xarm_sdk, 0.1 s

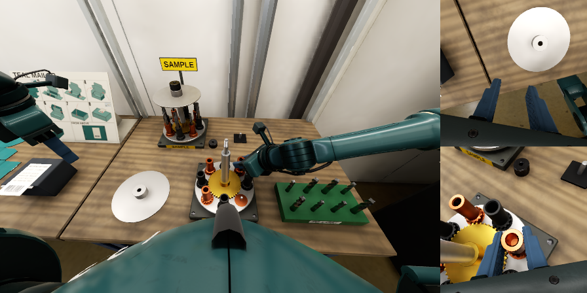R 417 -52 94, 47 47 -75, 71 -70 0, 25. L 320 371 230, 0 0 -100, -50 -87 0, 36. Base. Camera 110 3 487, 69 3 -72, 4 -100 0
right.set_servo_cartesian([417.5, -51.8, 94.2, -179.7, -41.8, 45.1])
right.set_gripper_position(197)
left.set_servo_cartesian([319.7, 371.0, 230.3, 179.8, -0.3, -29.9])
left.set_gripper_position(276)
base.move(0.0, 0.0, 0.0)

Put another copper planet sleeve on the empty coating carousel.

right.set_servo_cartesian([417.4, -51.8, 90.2, -179.8, -41.9, 45.0])
right.set_gripper_position(0)
left.set_servo_cartesian([319.6, 371.1, 230.5, 179.8, -0.3, -29.9])
